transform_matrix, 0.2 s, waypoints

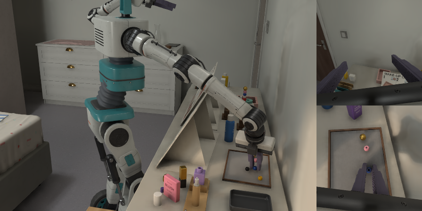R 358 -698 20, 36 27 -89, 59 -81 0, 15. L 444 255 570, 89 -35 -29, -32 -94 14, 128. Base. Camera -429 -1552 640, 38 87 -33, 92 -40 1
right matrix: 0.720 0.592 0.363 0.358 0.526 -0.806 0.271 -0.698 0.453 -0.004 -0.892 0.020; gripper: 0.015
left matrix: 0.323 -0.323 0.890 0.444 0.035 -0.935 -0.353 0.255 0.946 0.145 -0.291 0.570; gripper: 0.128
base: 0.000 0.000 0.000

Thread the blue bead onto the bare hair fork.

right matrix: 0.720 0.591 0.362 0.363 0.526 -0.806 0.270 -0.677 0.452 -0.004 -0.892 0.067; gripper: 0.000
left matrix: 0.322 -0.323 0.890 0.444 0.034 -0.935 -0.352 0.254 0.946 0.144 -0.290 0.570
